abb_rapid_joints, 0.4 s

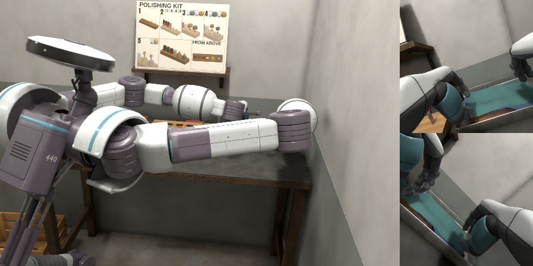R joints -40 124 60 80 89 -9 0, 992 -393 881, 50 3 -87, 77 45 46, 25, tips 21 35 153, 30 80 155, 5 81 154. L joints 123 -1 -94 76 22 -93 112, 920 -219 882, 51 0 -86, -76 -47 -45, 25, tips 22 -35 153, 30 -81 154, 6 -80 155. Torso joints 279. Base. Camera -582 -866 1582, 78 46 -43, 52 -85 3
T_ROB_R: MoveAbsJ [-39.8,124.2,60.5,80.3,88.6,-8.7,0.2], vmax, fine, tool0;
T_ROB_R: g_MoveTo 24.9;
T_ROB_R: Set_thumb [21.4,35.4,153.2];
T_ROB_R: Set_index [29.7,80.4,154.7];
T_ROB_R: Set_middle [5.4,81.1,154.1];
T_ROB_L: MoveAbsJ [122.8,-1.2,-94.3,75.5,22.4,-92.7,111.9], vmax, fine, tool0;
T_ROB_L: g_MoveTo 25.3;
T_ROB_L: Set_thumb [21.5,-34.7,152.8];
T_ROB_L: Set_index [29.8,-80.6,154.4];
T_ROB_L: Set_middle [5.9,-80.3,154.6];
Set_torso [279.1];
Set_base [0.0,0.0,0.0];

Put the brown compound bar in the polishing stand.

T_ROB_R: MoveAbsJ [-35.7,123.6,59.1,82.2,89.4,-16.2,0.4], vmax, fine, tool0;
T_ROB_R: g_MoveTo 24.8;
T_ROB_R: Set_thumb [21.3,35.5,153.2];
T_ROB_R: Set_index [29.7,80.3,154.8];
T_ROB_R: Set_middle [6.1,81.7,154.0];
T_ROB_L: MoveAbsJ [123.3,-0.5,-90.9,77.7,27.1,-93.6,110.0], vmax, fine, tool0;
T_ROB_L: g_MoveTo 25.2;
T_ROB_L: Set_thumb [21.5,-34.9,152.8];
T_ROB_L: Set_index [29.7,-81.3,154.3];
T_ROB_L: Set_middle [6.3,-81.1,154.4];
Set_torso [277.4];
Set_base [-0.1,-0.1,0.0];
